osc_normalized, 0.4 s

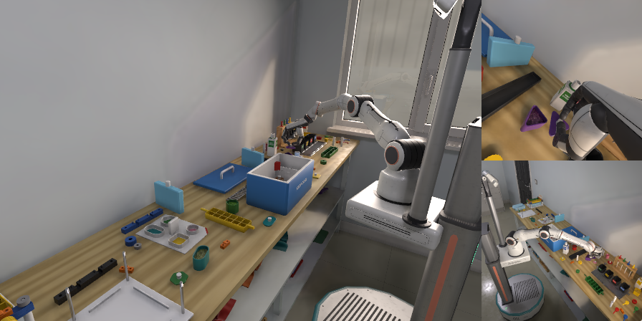R 815 -321 87, 7 2 -100, 93 36 7, 0, tips 24 52 155, 26 80 157, 10 64 89, -15 62 79, -32 59 72. Base. Camera -252 1226 666, 66 -67 -35, -71 -71 2

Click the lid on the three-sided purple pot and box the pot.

[-0.073, 0.246, -0.082, 0.007, 0.002, -0.074, 1.00, 0.000, 0.000, 0.000, 0.000, 0.000, 0.000, 0.000, -0.007, 0.041, -0.003, -0.011, 0.025, 0.009, -0.012, 0.028, 0.000, 0.000, 0.000]
